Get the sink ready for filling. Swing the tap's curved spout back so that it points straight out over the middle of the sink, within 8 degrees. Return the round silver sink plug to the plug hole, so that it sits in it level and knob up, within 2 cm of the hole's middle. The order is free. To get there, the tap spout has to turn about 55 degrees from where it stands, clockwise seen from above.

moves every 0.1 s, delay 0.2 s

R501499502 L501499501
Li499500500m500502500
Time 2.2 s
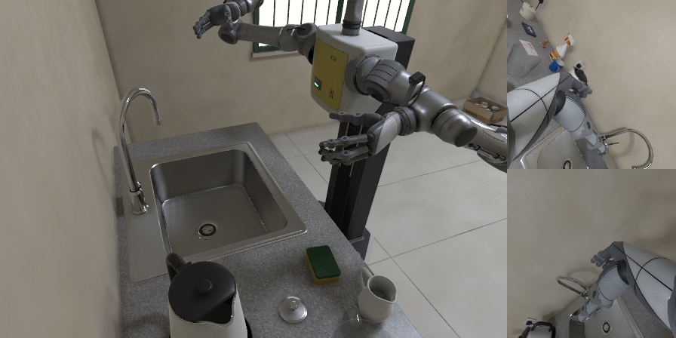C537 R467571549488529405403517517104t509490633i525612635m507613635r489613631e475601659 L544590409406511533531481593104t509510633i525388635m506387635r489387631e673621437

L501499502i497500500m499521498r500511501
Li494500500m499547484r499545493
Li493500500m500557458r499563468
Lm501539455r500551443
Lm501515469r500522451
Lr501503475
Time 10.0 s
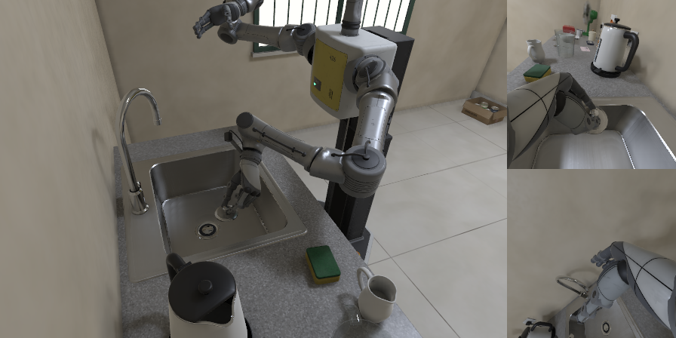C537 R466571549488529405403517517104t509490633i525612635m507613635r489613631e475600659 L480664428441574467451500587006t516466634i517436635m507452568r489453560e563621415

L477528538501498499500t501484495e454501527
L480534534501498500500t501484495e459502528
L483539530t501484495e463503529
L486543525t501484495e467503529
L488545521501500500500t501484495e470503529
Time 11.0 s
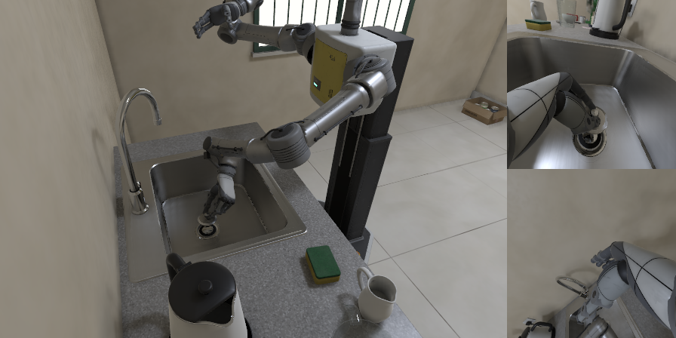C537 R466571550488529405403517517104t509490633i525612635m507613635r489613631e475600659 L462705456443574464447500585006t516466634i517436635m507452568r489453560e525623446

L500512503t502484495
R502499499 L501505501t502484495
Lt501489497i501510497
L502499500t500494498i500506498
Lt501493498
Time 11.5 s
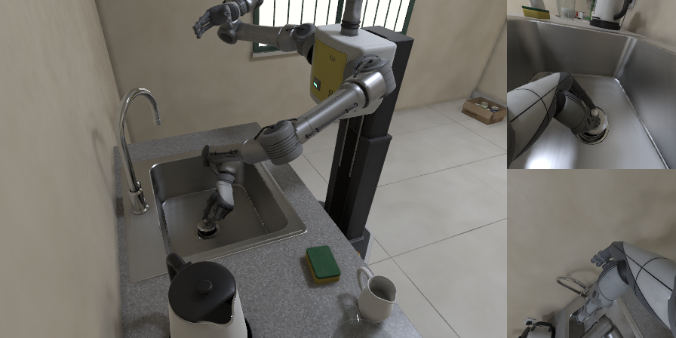C537 R466571550488529405403517517104t509490633i525612635m507613635r489613631e475600659 L461711457443574465447500585007t516466634i517435635m507452568r489453560e523625450

Lm500500501r500500501
hold
L501500499
L501500498
hold
hold
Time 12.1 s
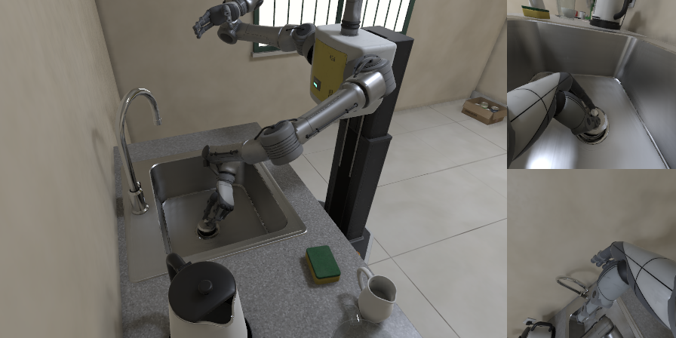C537 R466571550488529405403517517104t509490633i525612635m507613635r489613631e475600659 L461712457443574465447500585007t516467634i517435635m507452568r489453561e523625450

hold
L501503499
L502507499
L502510500
L502510500
L502508500
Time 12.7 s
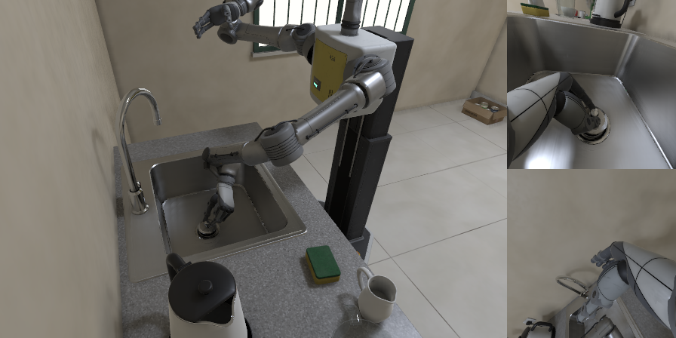C537 R466571549488529405403517517104t509490633i525612635m507613635r489613631e475600659 L462715457443574465447500585007t516467634i517435635m507452568r489453561e523627450

L501505500
hold
hold
hold
R500501497 Lt500497499i500503499
R498503495501500500500 Lt500499500i500500501
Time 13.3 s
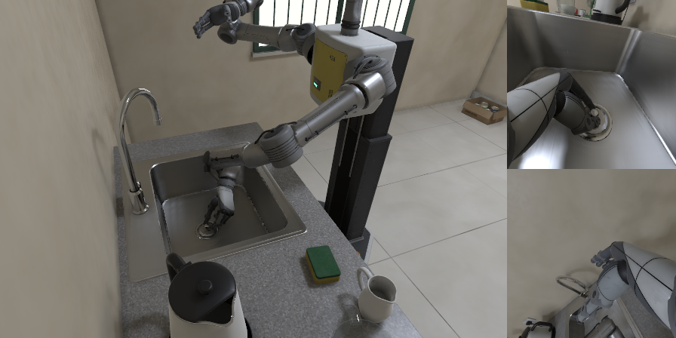C537 R466571550488529405403517517104t509490633i525612635m507613635r489613631e475600659 L462717457443574465447500585007t516467634i517435635m507452568r489453561e523629452

R497505493 Lt500501500i500499500
R495507491502499501500
R493509488502499501500 Lt500501500i500499499
R491511486502499501500 Lt500501500
R488514484503499501500 Lt499505500i499495500
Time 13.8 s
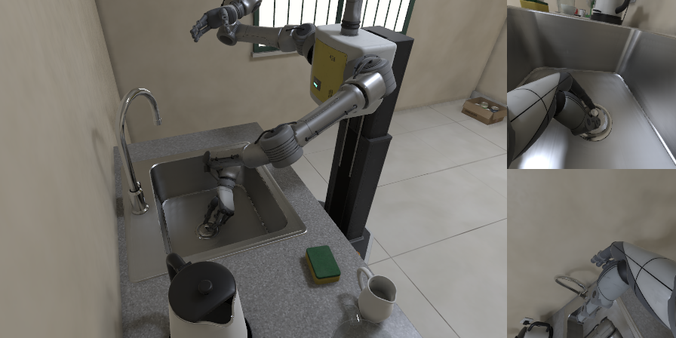C537 R463575545489531406403516517104t509490633i525612635m507613635r489613631e474602657 L462717457443574465447500585010t515468634i517433635m507452569r489453561e523629452

R486515482504499501500 Lt499508500i500490500m500502504r500502505
R485517479505499501500 Lt498511500i500488500m500503505r500503507
R485518478505499502500 Lt498511500i500488500m500501508r500502507
R485518478505499502500 L502494499t498512500i500489500m500500507r500501505
R484518479505499502500 L502487499t498511500i500489500m500499505
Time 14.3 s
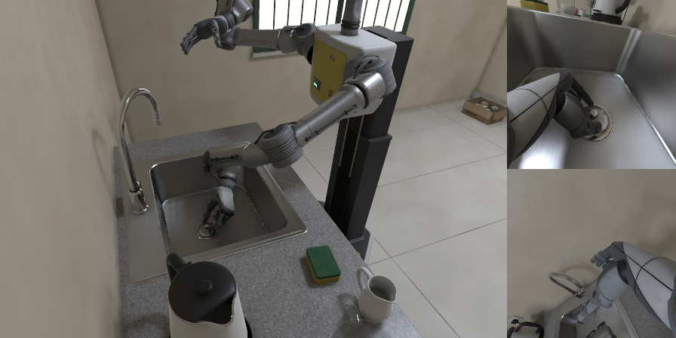C537 R455585535491538408402513515104t509490633i525612635m507613635r489613631e471607650 L462717457443574465447500585027t514480634i516419635m507454574r489456568e523629452

R484517478506498502500 L502478499t498511500i500489500m500499503r500500502
R484518478506498502500 L501470500t498511500i500489500r500500501e496476494
R484518478506499502500 L501461498t498511500i500490500e494466494
R485518477506499502500 L503453498t498511500i500490500e497463491
R486517476506498502500 L505448495500502500500t498510499i500491500
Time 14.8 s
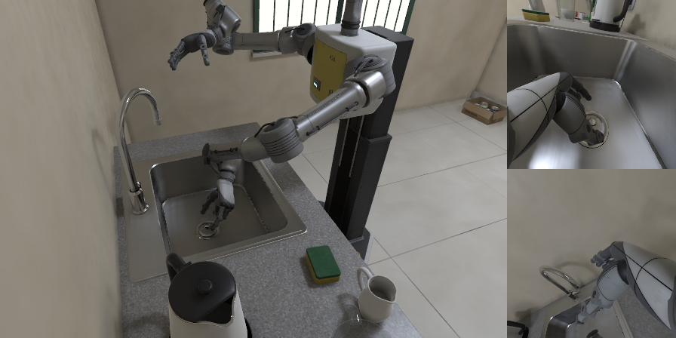C537 R445595523493548412401508513104t509490633i525612635m507613635r489613631e467610640 L462704456443574465448499585055t511498634i516401635m507453580r489456571e522617448

R487517475505498502500 L507446492500505500500t499508499i500490499
R488517474505499502500 L510446488499509501500
R488517474505499502500 L514447484499512501500
R489516473505499502500e496505474 L518450479500514501500
R491515473505499502500e497506472 L521453475500515501500
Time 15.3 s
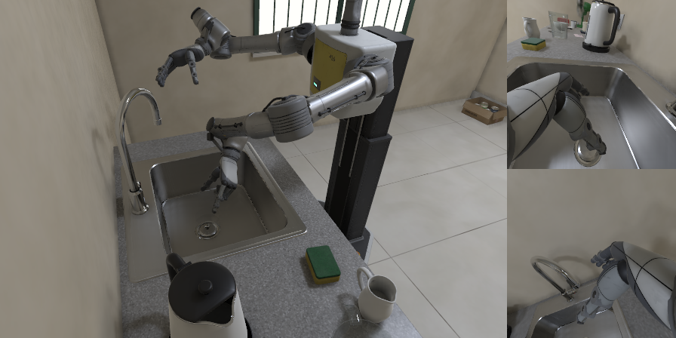C537 R437606510494556418401504510104t509490633i525612635m507613635r489613631e465612629 L466676452438573473459499591074t509510633i516388634m507453580r489456571e530594435

R493514473505499501500 L524458470499515502500
R494513474504499501500 L527462467499515502500
R496511476503499501500 L530467465500516501500
R498508479502500502500 L532471463500515501500
R500507482502500501500 L532475464499513502500
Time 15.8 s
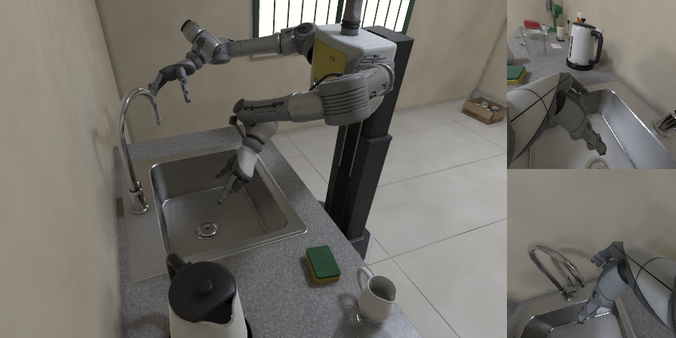C537 R432615495496563423400501507104t509490633i525612635m507613635r489613631e463613615 L479654436431571492488499599074t509510633i516388634m507453580r489456571e561573416

R501506484 L529479466499512502500
R500504487 L524484472500510501500
R500503490500500501500 L520487478500507501500
R501502494 L514490485500504501500
R501501496 L509493490500502500500
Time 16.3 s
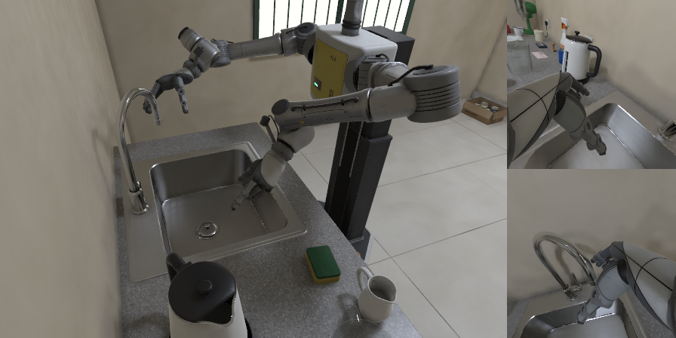C537 R432618486495565424400500507104t509490633i525612635m507613635r489613631e464613607 L493644419429570506508500600074t509510633i516388634m507453580r489456571e598568410

L505496496500501500500
hold
R501499502
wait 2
R501499501
R501499502 L500499502
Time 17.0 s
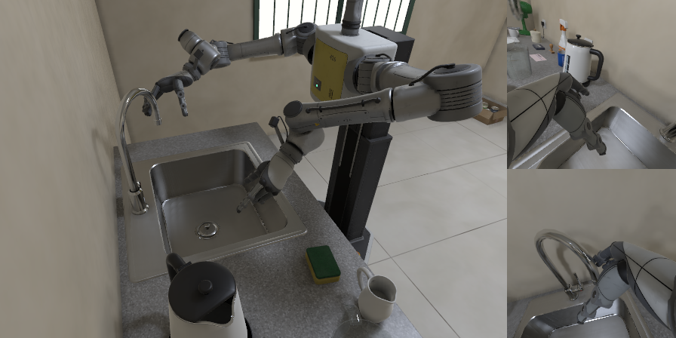C537 R432619485495565424400500507104t509490633i525612635m507613635r489613631e464613605 L495643416428570507510500599074t509510633i516388634m507453580r489456571e604568410

R502498503 L500499503
L500498503
hold
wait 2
R505500500
R510500499
